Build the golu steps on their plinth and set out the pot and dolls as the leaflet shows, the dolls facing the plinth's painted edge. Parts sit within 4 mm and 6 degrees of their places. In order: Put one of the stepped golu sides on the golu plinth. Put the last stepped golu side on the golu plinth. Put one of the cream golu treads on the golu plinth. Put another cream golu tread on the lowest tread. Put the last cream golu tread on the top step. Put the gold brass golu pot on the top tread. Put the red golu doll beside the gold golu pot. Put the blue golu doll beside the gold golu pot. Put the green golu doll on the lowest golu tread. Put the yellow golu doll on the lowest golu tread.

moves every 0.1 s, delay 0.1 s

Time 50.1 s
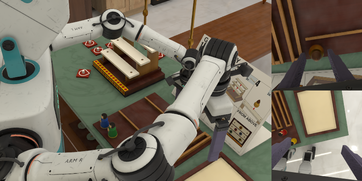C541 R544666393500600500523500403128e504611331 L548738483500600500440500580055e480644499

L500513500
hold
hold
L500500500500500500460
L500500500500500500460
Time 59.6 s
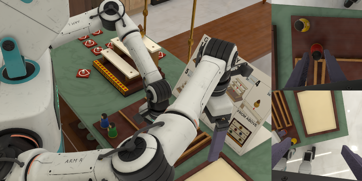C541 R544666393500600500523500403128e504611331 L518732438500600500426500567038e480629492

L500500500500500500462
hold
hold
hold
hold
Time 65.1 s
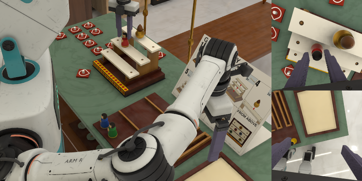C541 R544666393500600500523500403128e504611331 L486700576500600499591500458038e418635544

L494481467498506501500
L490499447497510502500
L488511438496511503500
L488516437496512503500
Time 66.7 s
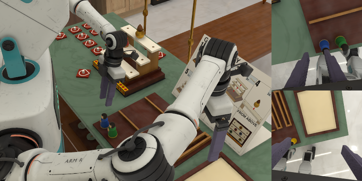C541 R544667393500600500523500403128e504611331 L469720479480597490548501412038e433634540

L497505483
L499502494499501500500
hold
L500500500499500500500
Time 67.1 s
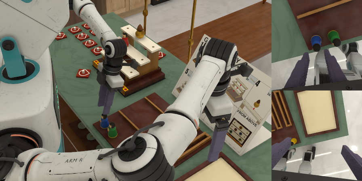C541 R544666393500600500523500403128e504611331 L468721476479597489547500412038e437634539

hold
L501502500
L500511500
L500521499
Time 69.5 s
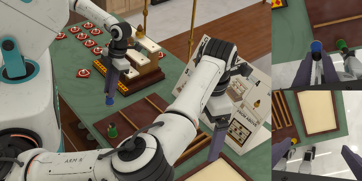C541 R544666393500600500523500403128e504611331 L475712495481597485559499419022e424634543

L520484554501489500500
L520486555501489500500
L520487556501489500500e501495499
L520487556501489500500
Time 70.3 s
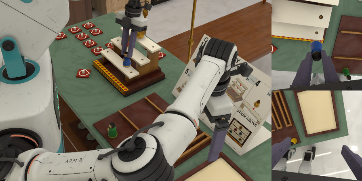C541 R544666393500600500523500403128e504611331 L492699543486597479582499442022e427633542

L518488548501491500500
L515491539502493500500
L511494528502495500500
L506497515502497500500
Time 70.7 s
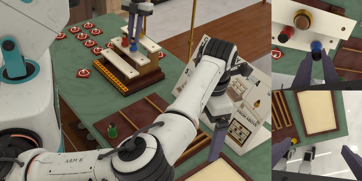C541 R544666393500600500523500403128e504611331 L497694560489597477588499452022e440632537

hold
L501501501
hold
hold
L500510500
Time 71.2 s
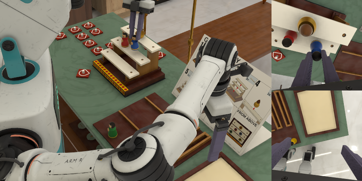C541 R544666393500600500523500403128e504611331 L498694561489597479588499453022e441632537

L499520500500500501500
L499519501
L501512500
L501506500
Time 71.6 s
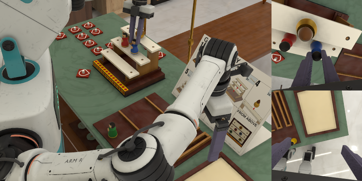C541 R544667393500600500523500403128e504612331 L498701561488597478588500453022e441635537

L500503500
hold
hold
L500503500499500500516
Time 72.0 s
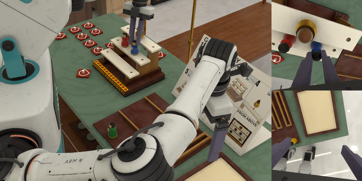C541 R544666393500600500523500403128e504612331 L498701561488597479588500453022e441635537

hold
hold
hold
hold
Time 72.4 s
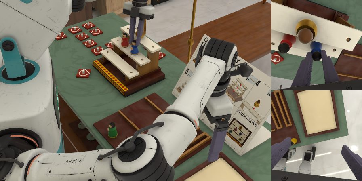C541 R544667393500600500523500403128e504612331 L498702561488597478588500453038e441635537

hold
hold
hold
L500483497
L498468492500501500500e494484500
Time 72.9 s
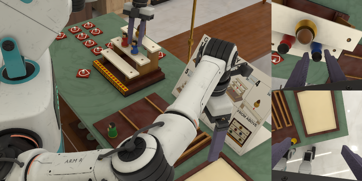C541 R544666393500600500523500403128e504612331 L498702561488597478588500453038e441634537

L494474475500503500500e480483505
L491490459500505500500
L488503450500506500500
L487511444500507500500
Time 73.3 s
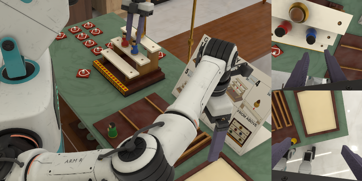C541 R544666393500600500523500403128e504611331 L495693548488597479585500448038e430630540

L487517440499507500500
L487520440499507500500
L487521440499507500500e495504502
L486521440499507501500e501501500
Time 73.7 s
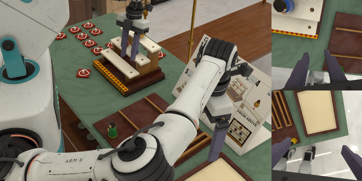C541 R544666393500600500523500403128e504611331 L489701519486597482579500438038e425632542

L486522440499507501500e508500498
L487523440499507500500e514500496
L487522439499507500500e520499494
L487521439499507500500e525498492
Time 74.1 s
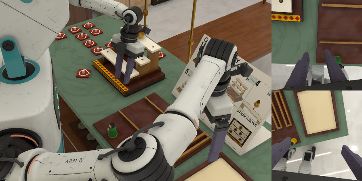C541 R544667393500600500523500403128e504612331 L484710497483597484572501431038e431632541

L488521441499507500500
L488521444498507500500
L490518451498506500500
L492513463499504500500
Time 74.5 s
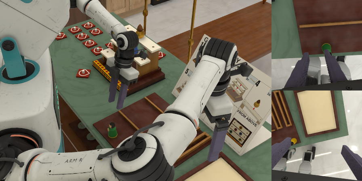C541 R544666393500600500523500403128e504611331 L479719470481597485564501423038e445632535

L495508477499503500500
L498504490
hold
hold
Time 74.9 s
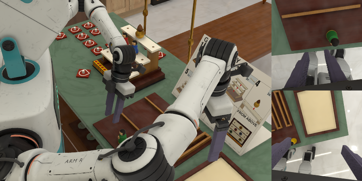C541 R544666393500600500523500403128e504611331 L477721464481597485562500422038e449633532

hold
hold
L512501489505494494500e514490488
L524501479509489489500e528483475
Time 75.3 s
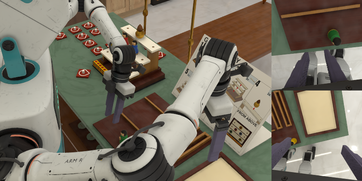C541 R544666393500600500523500403128e504611331 L481722461487599489567500425038e451631531

L527501476511488488500
L524501479510489489500
L514500487506493493500
hold
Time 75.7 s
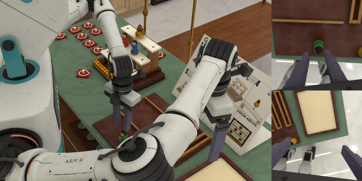C541 R544667393500600500523500403128e504611331 L489722454500600500576500435038e464625518

L501500500
hold
L500502500
L500511501
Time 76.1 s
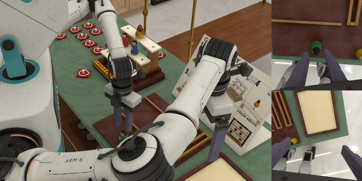C541 R544666393500600500523500403128e504611331 L489722454500600500576500435038e464625518

L500521501
L500524500
L500521500
L500512500
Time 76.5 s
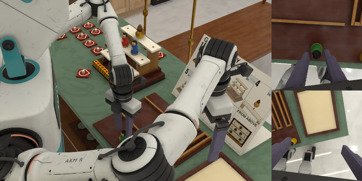C541 R544666393500600500523500403128e504611331 L489732454500600500576500435038e466631518

L500504500
hold
L500500500500500500462
hold
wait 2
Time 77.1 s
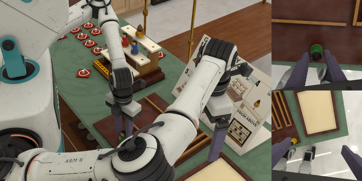C541 R544666393500600500523500403128e504611331 L489732454500600500576500434024e466631517

hold
hold
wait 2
L499484504
L498470511500499500500e484481511
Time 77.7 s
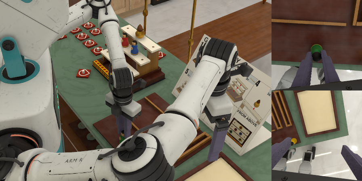C541 R544667393500600500523500403128e504611331 L489732454500600500576500434022e465630518

L496470529500498500500e470482524
L493478548500496501500
L491484558500495501500
L490488560501496500500
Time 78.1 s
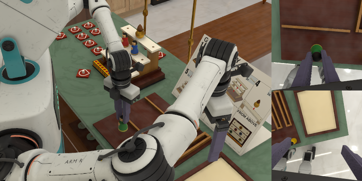C541 R544666393500600501523501403128e504611331 L487720469500600499578499438022e447626532

L491491560501496500500e445506528
L491493560501495501500e447515523
L491493561501495501500e448523519
L491493562502495501500
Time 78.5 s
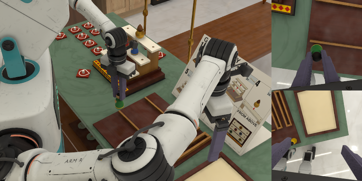C541 R544667393500600501523501403128e504612331 L482716495500600498582499443022e422633543

L491493562502495500500
L491493561502495500500
L491493562501496501500
L492493562501496501500
